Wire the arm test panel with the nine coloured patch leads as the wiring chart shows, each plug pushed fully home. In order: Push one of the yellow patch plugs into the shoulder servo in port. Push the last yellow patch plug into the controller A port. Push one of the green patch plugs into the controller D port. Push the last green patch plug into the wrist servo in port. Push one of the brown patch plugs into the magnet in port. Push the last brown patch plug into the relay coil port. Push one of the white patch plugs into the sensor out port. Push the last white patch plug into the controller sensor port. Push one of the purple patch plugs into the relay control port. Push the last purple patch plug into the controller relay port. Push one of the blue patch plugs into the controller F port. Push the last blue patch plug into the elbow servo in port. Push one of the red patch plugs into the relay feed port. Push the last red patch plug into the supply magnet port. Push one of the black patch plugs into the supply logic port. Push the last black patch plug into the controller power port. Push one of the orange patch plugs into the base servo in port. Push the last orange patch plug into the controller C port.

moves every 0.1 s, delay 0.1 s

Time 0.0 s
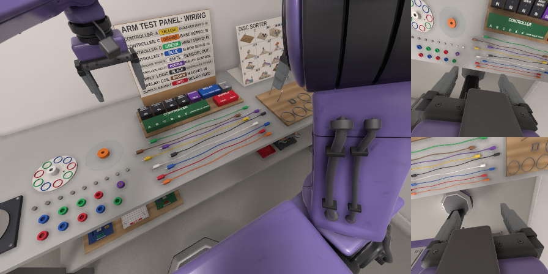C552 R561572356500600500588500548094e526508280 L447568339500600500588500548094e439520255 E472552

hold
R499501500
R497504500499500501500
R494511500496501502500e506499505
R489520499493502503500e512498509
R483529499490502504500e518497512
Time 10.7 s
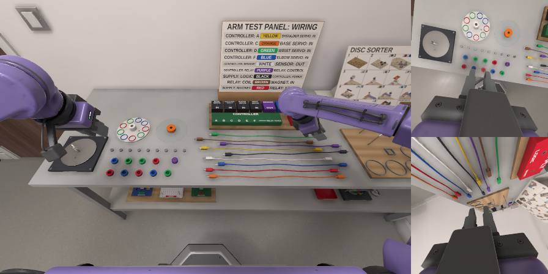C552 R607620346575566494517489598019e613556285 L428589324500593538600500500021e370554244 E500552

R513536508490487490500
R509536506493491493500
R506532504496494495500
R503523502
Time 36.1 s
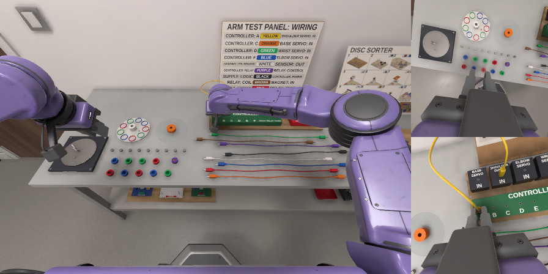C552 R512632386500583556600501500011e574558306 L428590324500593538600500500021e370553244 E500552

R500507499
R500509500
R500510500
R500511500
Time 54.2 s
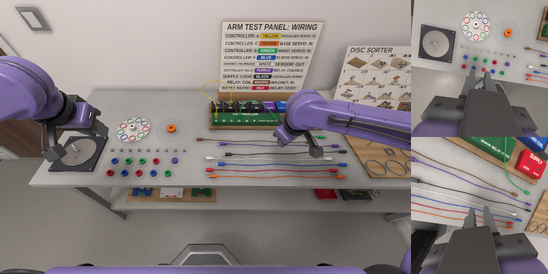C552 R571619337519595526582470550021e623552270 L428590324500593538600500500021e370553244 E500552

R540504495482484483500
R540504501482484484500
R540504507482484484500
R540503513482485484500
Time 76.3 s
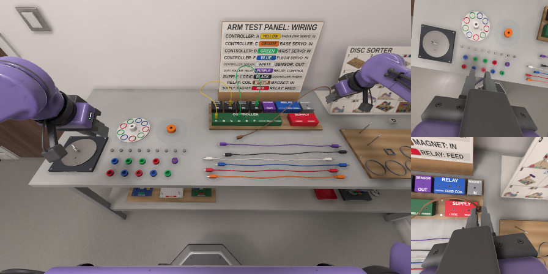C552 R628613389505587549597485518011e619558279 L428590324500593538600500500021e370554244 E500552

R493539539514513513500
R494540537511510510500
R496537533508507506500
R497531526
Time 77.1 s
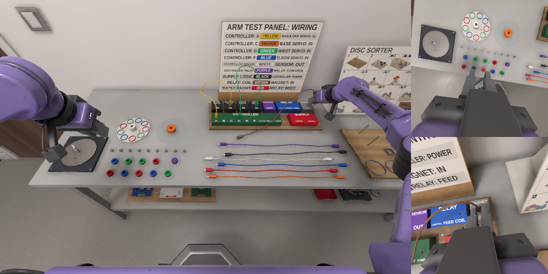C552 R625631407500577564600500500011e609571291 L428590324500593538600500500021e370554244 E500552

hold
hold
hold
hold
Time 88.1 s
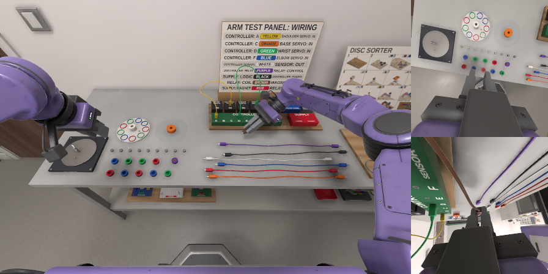C552 R543630363434570474542506409011e595563300 L428590324500593537600500500021e370554244 E500552

R535434501518487487500
R537439503519487486500
R538443504520486486500
R539448506520486485500e509472480
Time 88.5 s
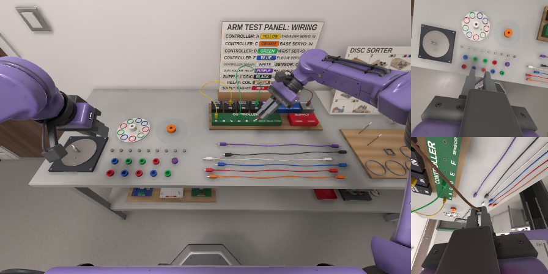C552 R553610363446582480554516417011e599549294 L428590324500593537600500500021e370554244 E500552

R540451508520486485500
R540455510520486486500
R540459513520486486500
R541463516520487486500
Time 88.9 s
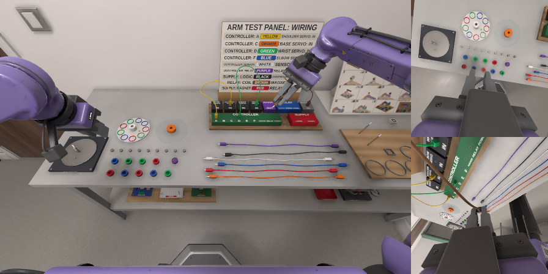C552 R565595366461592492568523430011e602541288 L428590324500593538600500500021e370554244 E500552

R542468519520487486500
R543473522520487486500
R544478525520487486500
R545484528520487486500
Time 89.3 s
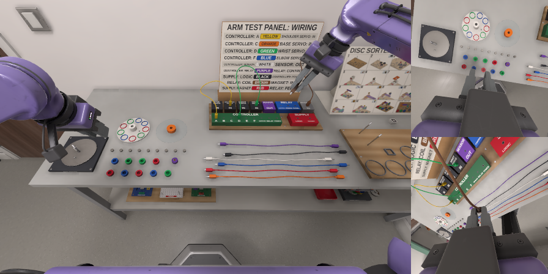C552 R577585371474596507580526446011e603537284 L428590324500593538600500500021e370554244 E500552

R545489531520487485500e507506498
R545497533520487485500
R544505535520487486500
R542516537521486486500
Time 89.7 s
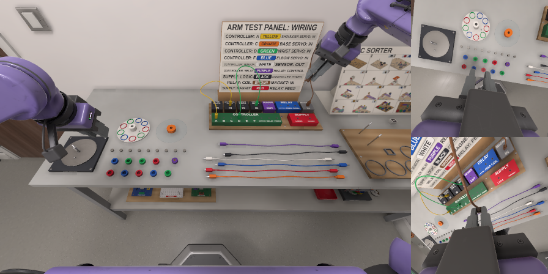C552 R591581379486596524590523463010e605538283 L428590324500593538600500500021e370554244 E500552

R540526538521486486500
R535539538521486486500
R531551536520487486500
R524562533519488487500
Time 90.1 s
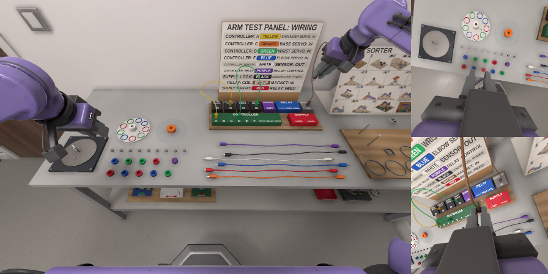C552 R603587391494591542597515480010e608543284 L428590324500593538600500500021e370554244 E500552

R519569530517490489500
R513572527515491491500e507534509
R509573524512493493500e502536512
R505569520509494494500
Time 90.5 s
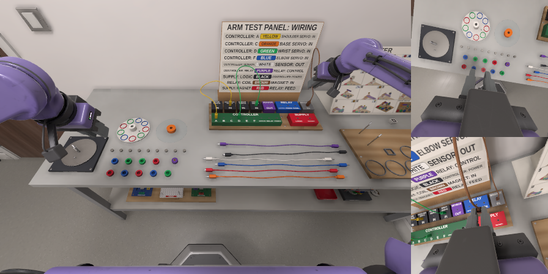C552 R609605400499582557600506493010e611551286 L428590324500593538600500500021e370554244 E500552

R502563517507496496500
R500552514
R500541511503499499500
R499527507
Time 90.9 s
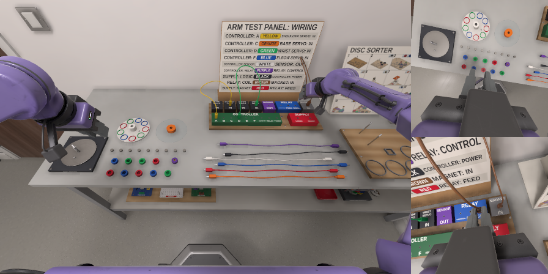C552 R611624406500577563600500499010e609561290 L428590324500593538600500500021e370554244 E500552

hold
hold
hold
R500501500
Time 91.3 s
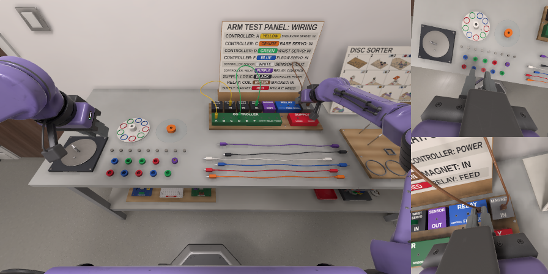C552 R611631408500577564600500500010e607565292 L428590324500593538600500500021e370554244 E500552

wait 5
R500501500
R500503500
R499505500
R499506500
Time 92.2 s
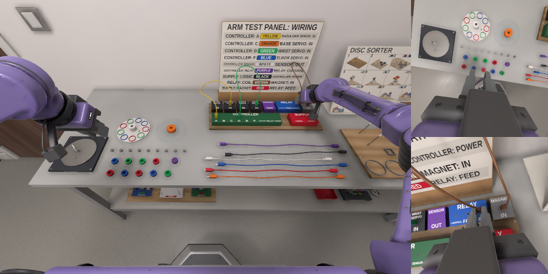C552 R611632408500577564600500500010e607565292 L428590324500593538600500500021e370554244 E500552

R500507500
R500507500
R500508500
R500509500
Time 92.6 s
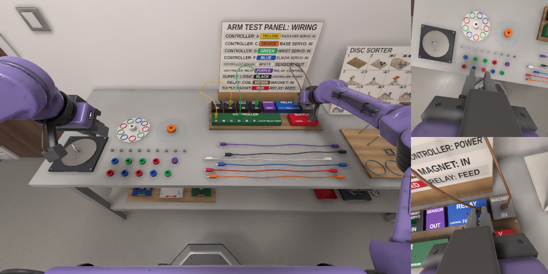C552 R611633408500576565600500499010e607566293 L428590324500593538600500500021e370554244 E500552

R500510500
R500511501
R500513501
R500514501
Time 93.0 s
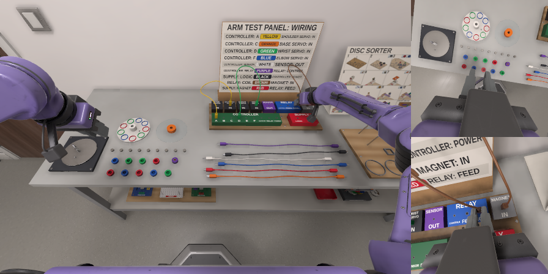C551 R611634409500576565600500499010e607567293 L428590324500593538600500500021e370554245 E500552

R500516501
R500517501
R501502502500500500500
R501503501499500500500
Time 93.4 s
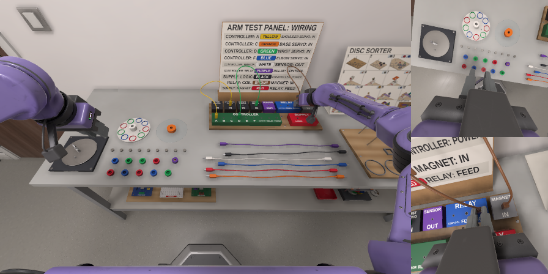C551 R611635409500575566600500499011e607568294 L428590324500593538600500500021e370554245 E500552

hold
hold
hold
hold
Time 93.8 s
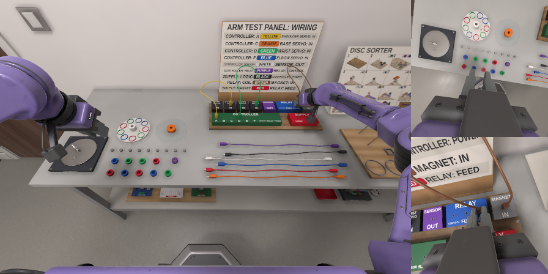C551 R611635408500576565600500499010e607567293 L428590324500593538600500500021e370554244 E500552

R500502501499500500510
hold
R500500501
hold
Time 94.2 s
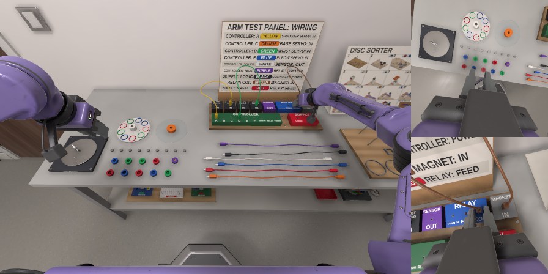C552 R611636408500576565600500499020e606567293 L428590324500593538600500500021e370554244 E500552

hold
hold
R500498498
R500490491
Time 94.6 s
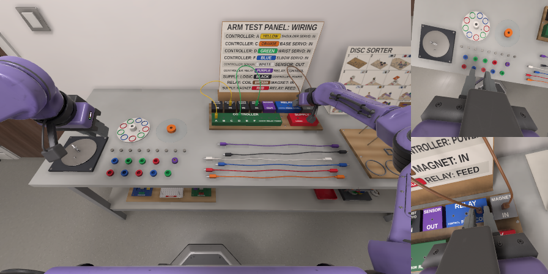C552 R611635408500576564600500499020e606567293 L428590324500593538600500500021e370554244 E500552

R500479480500499500500
R500465466498498499500
R500458453496497497500
R500460441493494493500e533463450
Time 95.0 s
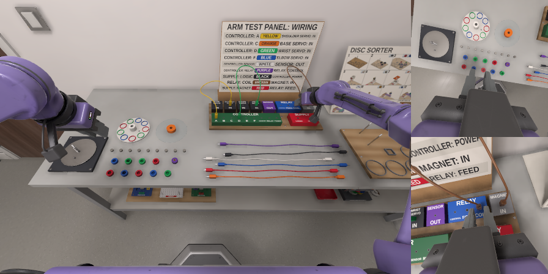C552 R611631404500577564600500500020e610562289 L428590324500593537600500500021e370553244 E500552

R500468431490491490500e534472445
R500479425486488487500e532483445
R501487423484487486500
R501493424483486485500
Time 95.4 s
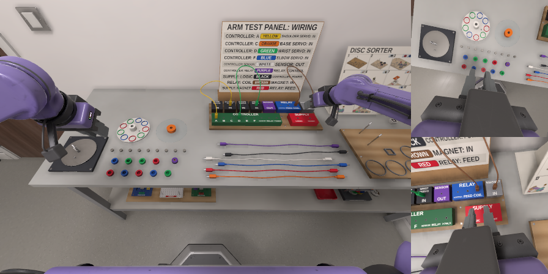C552 R611620385502581558599492508020e621551274 L428590324500593537600500500021e370553244 E500552

R501497426482485484500
R501500430482485483500e518508461
R501502433482485483500
R502503438482485483500e514517470
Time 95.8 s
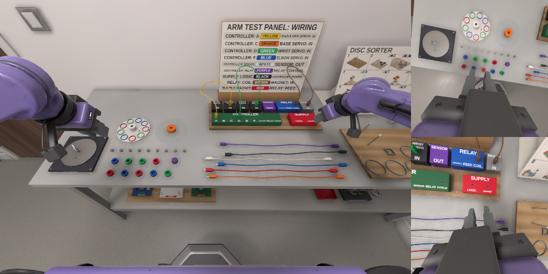C552 R611618363509589545595479524020e628551259 L428590324500593537600500500021e370554244 E500552

R502503442482485483500e512523476
R502503446481485483500e511527480
R502503451481485483500e509530486
R503503456482485483500
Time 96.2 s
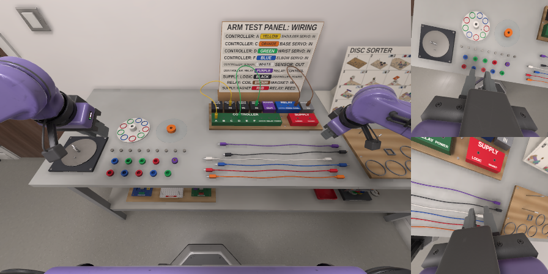C552 R612619345519593531585469543020e632558251 L428590324500593537600500500021e370554244 E500552

R503503462482486483500
R504503468482486483500
R503503473482486483500
R503503478482485483500
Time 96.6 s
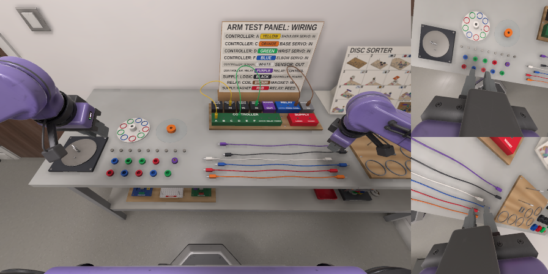C552 R613620333531593519571464561020e633564248 L428590324500593538600500500021e370554244 E500552

R503502484482485483500
R502502489482485484500
R502502494483485484500
R502503498483485484500
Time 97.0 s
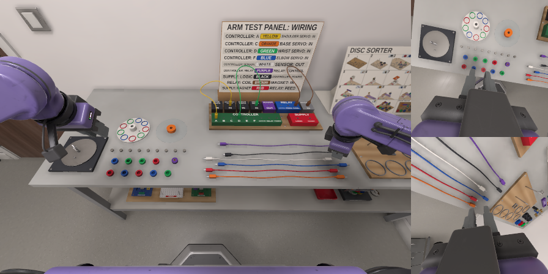C552 R613621328545589508554466577020e631558252 L428590324500593538600500500021e370554244 E500552

R502503502483485483500
R502503506483486483500
R502504509483486484500
R502505512483485484500
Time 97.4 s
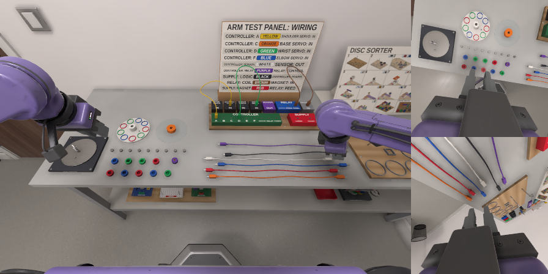C552 R614622327559581501536473589020e626549262 L428590324500593538600500500021e370554244 E500552

R502507514484485484500
R502510516484485484500
R502514517484486485500
R502520517485487486500
